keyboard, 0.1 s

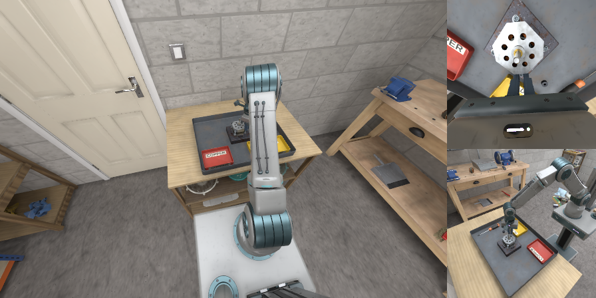R 144 653 666, 0 100 0, 50 1 86, 8. Base. Camera 756, 0 79 61, 100 0 0

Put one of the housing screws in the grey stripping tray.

> r2 x8
